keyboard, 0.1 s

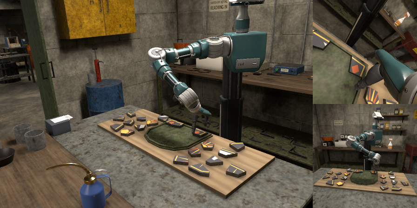R 197 561 1228, 0 100 -1, 75 0 67, 95, tips 15 -8 124, 24 102 126, 7 102 126, -10 40 65, -22 39 59. Base. Camera 636, -2 32 95, 100 6 0

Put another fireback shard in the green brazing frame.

> d1 r2 s22 e1 x1
